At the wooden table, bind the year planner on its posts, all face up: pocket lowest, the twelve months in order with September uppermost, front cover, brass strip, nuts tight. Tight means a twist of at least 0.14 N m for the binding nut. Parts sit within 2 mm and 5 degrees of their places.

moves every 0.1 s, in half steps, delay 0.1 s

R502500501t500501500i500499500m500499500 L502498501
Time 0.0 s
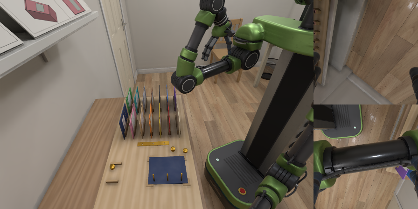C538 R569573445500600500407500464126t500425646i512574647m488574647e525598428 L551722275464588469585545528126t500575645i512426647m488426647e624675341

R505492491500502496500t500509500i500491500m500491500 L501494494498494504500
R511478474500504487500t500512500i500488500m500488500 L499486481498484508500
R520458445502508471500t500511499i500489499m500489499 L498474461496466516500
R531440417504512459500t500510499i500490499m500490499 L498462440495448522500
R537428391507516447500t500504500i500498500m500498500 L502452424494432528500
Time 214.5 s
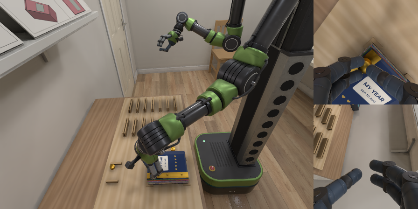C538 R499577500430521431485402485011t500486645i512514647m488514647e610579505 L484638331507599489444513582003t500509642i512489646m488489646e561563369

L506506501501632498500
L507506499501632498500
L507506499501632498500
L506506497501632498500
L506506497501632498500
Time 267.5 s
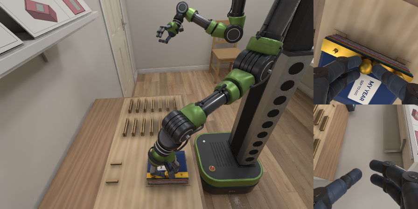C538 R499564500430521431485402485011t500486645i512514647m488514647e610565505 L498639330512599503405512471014t500518645i512487647m488486647e578560380

L504498502500502500500i500505500m500500499
L502498501500520500500t500496499i500503499m500503499
L499500502500544500500t500487495i500508496m500509496
L498500504500578500500t500482492i500511494m500513495
L500500504500604500500t500487495i500508497m500509497
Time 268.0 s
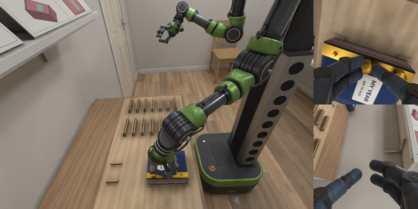C538 R499564500430521431485402485011t500486645i512514647m488514647e610565505 L498638330513599501402513486008t500515644i512491646m488489646e577560379

L502502505502622501500t500493498
L502502505502628501500t500494498i500508496
L504504505502632501500t500493498i500509496m500509496
L504504505502632501500t500492497m500510495
L506504506502632501500i500510495m500511495
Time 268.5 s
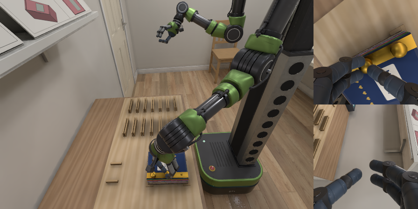C538 R499564500430521431485402485011t500486645i512514647m488514647e610565505 L498638330508599490433513573004t500511642i512491646m488489646e571556373

L507506504503632499500t500491497i500511495
L508506502501632498500
L508506502501630498500t500489495i500512494m500513494
L509506500501630498500
L509506500501630498500t500488495i500514494m500514494
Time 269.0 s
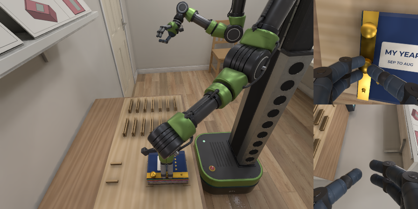C538 R499564500430521431485402485011t500486645i512514647m488514647e610565505 L498638331497599487512513598004t500510642i512490646m488489646e564551368

L508506498499632497500
L508506498499632497500t500486494i500515493m500515493
L506506497499632497500
L506506497499632497500t500485493i500516492m500516492
L506506494499632497500
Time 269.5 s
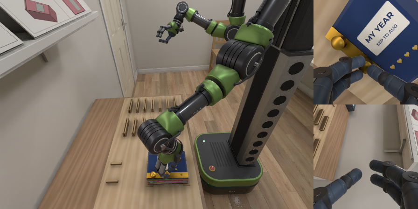C538 R499564501430521431485402485011t500486645i512514647m488514647e610565505 L499638330488599494587514547004t500511642i512491646m488489646e558547367

L506506494497632496500
L503508495496630498500
L503508495496630498500
L501506494498632499500
L501506494498632499500
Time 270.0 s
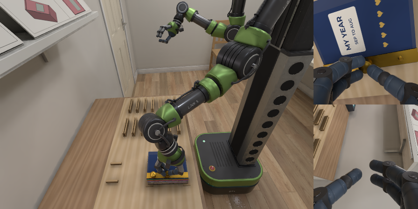C538 R499564501430521431485402485011t500486645i512514647m488514647e610565505 L499638330488599506589513457004t500510642i512491646m488489646e560550372

L498508495498632499500
L498508495496632500500
L497508496496632503500
L496508498496632503500
L498508499497632501500
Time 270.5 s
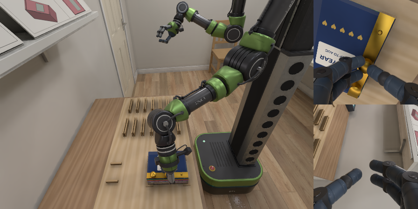C538 R499564501430521431485402485011t500486645i512514647m488514647e610565505 L498638329498599513516514402004t500510642i512490646m488489646e568556378

L497508501497628501500
L499508502496614503500
L501508503498594504500
L501508503498560504500
hold
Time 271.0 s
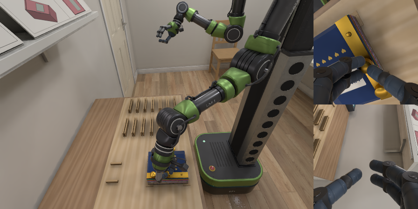C538 R499564500430521431485402485011t500486645i512514647m488514647e609565505 L498638330508599510439513422004t500510642i512491646m488489646e576559380

hold
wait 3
L502506501t500487494i500513493m500514493
L502504501t500496499i500504497m500505497
L502498501t500507503i500493500m500494500
L502494501500496500500t500511504i500489501m500490501
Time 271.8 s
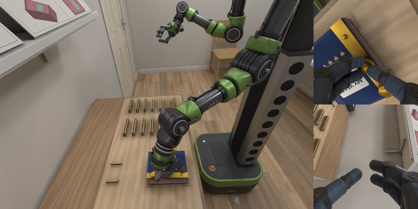C538 R499564500430521431485402485011t500486645i512514647m488514647e609565505 L498638329508599509433512427004t500510642i512490646m488489646e577560381

L504490502500476500500t500513504i500489501m500490501
L503486499500450500500t500511503i500494501m500494501
L504486497500412500500t500503500m500498500
L505490496500380500500
L506494497500360500500t500498499
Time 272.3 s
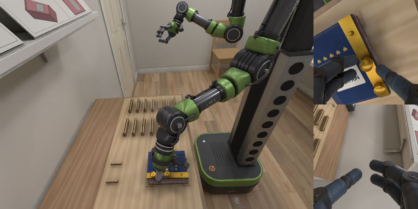C538 R499564500430521431485402485011t500486645i512514647m488514647e610565505 L498637330506599511453513413027t500524646i512479647m488480647e576560381

L505496498498352499500
L504496500498350499500
L506498501498350499500
L506498501498350499500
L507498504499350497500
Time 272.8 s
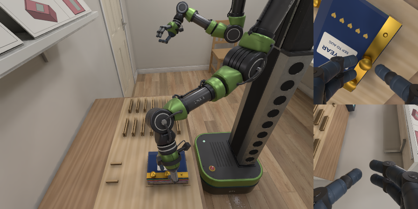C538 R498564500430521431485402485011t500486645i512514647m488514647e610565505 L498636329492599511552513416026t500522645i512479647m488480647e567555377

L506496506501350498500
L505496507501350498500
L503498506503350499500
L502498505503350499500
L502498505503348499500
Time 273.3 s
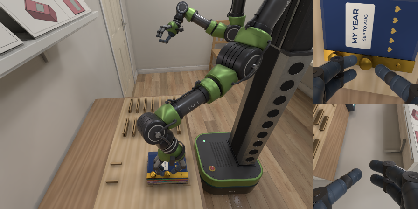C538 R499564500430521431485402485011t500486645i512514647m488514647e610565505 L499636330487599498599514508026t500522645i512479647m488480647e559550371

L499496506503348499500
L499496506503350499500
L499498506504350502500
L498498504504350502500
L496498503502350501500
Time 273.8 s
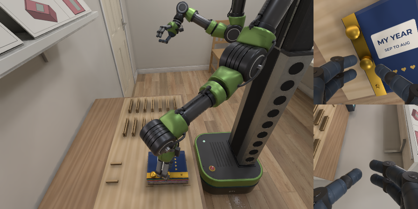C538 R499564500430521431485402485011t500486645i512514647m488514647e610565505 L498636331497599487527513595026t500522645i512479647m488480647e563551368

L497498501502350501500
L497498501501348503500
L498498499501348503500
L498500499499350502500
L499502497499350502500
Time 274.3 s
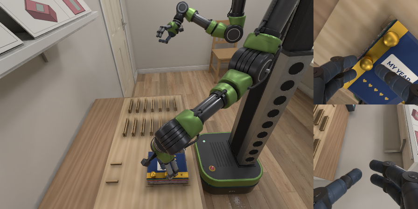C538 R499564500430521431485402485011t500486645i512514647m488514647e610565505 L498636330510599492427513567026t500522645i512479647m488480647e573557374

L499506497498354504500
L501506498498370504500
L502506496498392504500
L501506498496432503500
L502508501497466501500
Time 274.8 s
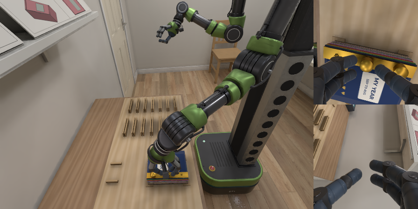C538 R499564500430521431485402485011t500486645i512514647m488514647e610565505 L498637330513599503402513486026t500522645i512479647m488480647e577559379

L502506501497488501500
hold
hold
hold
hold
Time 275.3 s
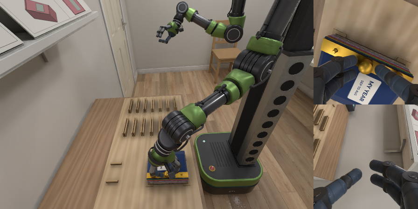C538 R499564500430521431485402485011t500486645i512514647m488514647e610565505 L498639330512599503405512471026t500522645i512479647m488480647e578560380

Lt500495500i500505500m500505500
hold
Lt500495500i500506500m500505500
Lt500495500i500506500m500505500
Lt500501500i500506500m500505500
Lt500501500i500506500m500505500
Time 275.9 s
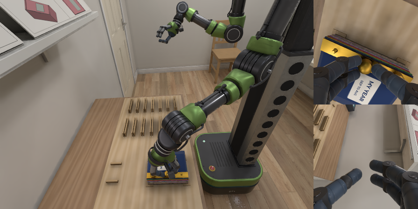C538 R499564500430521431485402485011t500486645i512514647m488514647e610565505 L498639330512599503405512471014t500517646i512487647m488486647e578560380

L502500501500512500500t500495498i500503498m500503498
L499500502500532500500t500485494i500509496m500508496
L499500502500560500500t500477490i500514493m500514494
L500500504500592500500i500514494m500514494
L502502505500614500500t500488495i500512495m500512495
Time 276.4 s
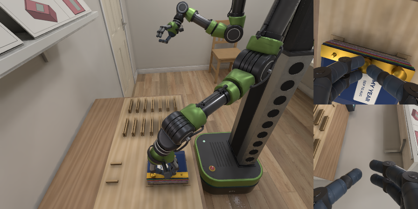C538 R499564500430521431485402485011t500486645i512514647m488514647e610565505 L497638330512599500401512492003t500509642i512490646m488488646e577559379

L504504505502626501500t500488495i500513494m500513494
L506504506502630501500t500487494m500514494
L506504506502632501500i500514494
L507504504503632499500
L507506504501632498500t500485493i500515493m500515493
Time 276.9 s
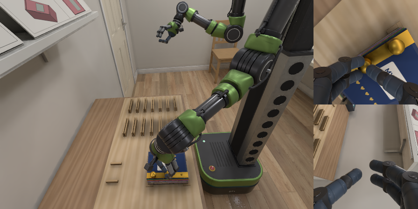C538 R499564500430521431485402485011t500486645i512514647m488514647e610565505 L497638331508599490433513573003t500509642i512490646m488488646e572556373

L508506502501632498500
L509506500501632498500
L507506499501632498500
L508508498501630498500
L508508498501630498500
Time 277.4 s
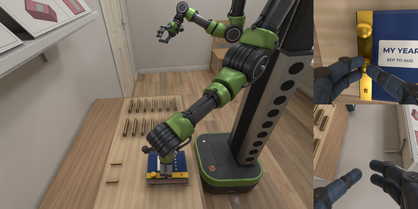C538 R499564501430521431485402485011t500486645i512514647m488514647e610565505 L498638331496599487521513597003t500509642i512490646m488488646e563550368

L507508495501632498500
L507508495499632497500
L506508494499632497500
L504508493499632497500
L504508493499632497500
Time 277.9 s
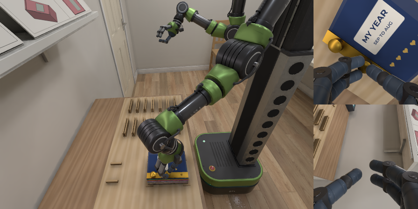C538 R499564501430521431485402485011t500486645i512514647m488514647e610565505 L499638330488599496591513539003t500509642i512490646m488488646e557547368

L501508494498632499500
L501508494496632498500
L500508496496632500500
L498508495497632501500
L498508495498632499500
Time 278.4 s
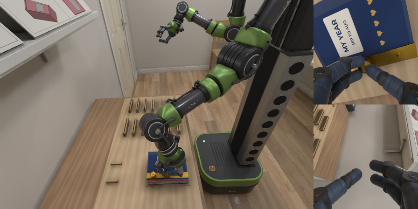C538 R499564500430521431485402485011t500486645i512514647m488514647e610565505 L499638330489599507585513448003t500509642i512490646m488488646e560551373

L497508496498632499500
L496508498497632501500
L496508498497632501500
L497508501496632503500
L496508503499630502500
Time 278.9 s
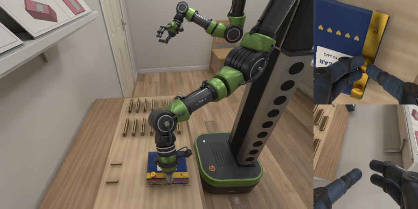C538 R499564500430521431485402485011t500486645i512514647m488514647e609565505 L498638329500599513506513401003t500509642i512490646m488488646e569556378

L498508504499622502500
L500508504499606502500
L502508505498578504500
L503508504498544504500
hold
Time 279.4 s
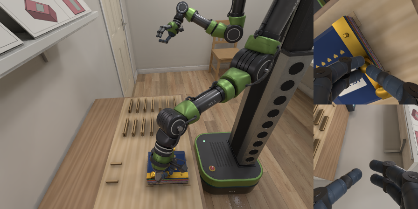C538 R499564500430521431485402485011t500486645i512514647m488514647e609565505 L498639329508599509434512425003t500509642i512490646m488488646e576560380

hold
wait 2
L503506504
L503504504t500491496i500510495m500510495
L503500504t500503501i500498499m500499499
L504494502500496500500t500511503i500491500m500492500
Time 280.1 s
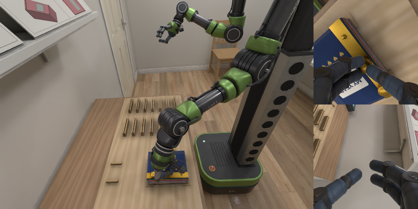C538 R499564500430521431485402485011t500486645i512514647m488514647e610565505 L498638329508599508433512427003t500509642i512490646m488488646e577560381

L504490502500476500500t500513504i500489501m500491501
L504486500500448500500t500514503
L503486499502410501500t500506502i500496501
L504490497500380500500t500501500i500499500m500499500
L505494496500362500500
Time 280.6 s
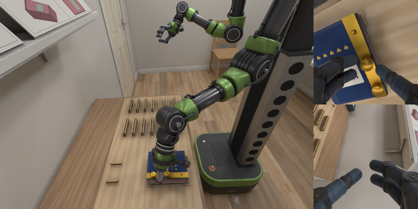C538 R499564500430521431485402485011t500486645i512514647m488514647e610565505 L498637330504599513470513405027t500523646i512479647m488480647e575559381

L505496498498352499500
L505496498498350499500
L506498501498350499500
L506498501499350497500
L507498504501350498500
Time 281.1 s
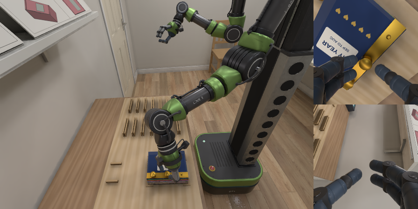C538 R499564500430521431485402485011t500486645i512514647m488514647e610565505 L499637330490599509570513429026t500522646i512480647m488480646e565554376

L506496506501350498500
L505498507501350498500
L503498506501350498500
L502496505503350499500
L502496505503350499500
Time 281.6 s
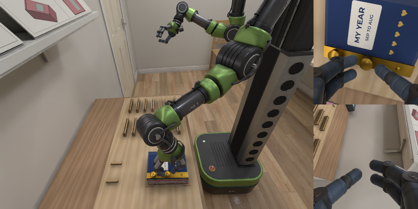C538 R499564500430521431485402485011t500486645i512514647m488514647e610565505 L499637330487599496597513519026t500522646i512480647m488480646e559549371

L501496507503348499500
L499498506502348501500
L497498505502350501500
L498498504504350502500
L496498503503350504500
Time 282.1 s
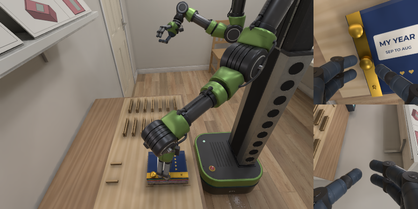C538 R499564500430521431485402485011t500486645i512514647m488514647e610565505 L498636330498599487517513598026t500522646i512480647m488480646e563551368

L497498501501348503500
L497498501501348503500
L496498498501350503500
L498500499501350503500
L499502497499350502500
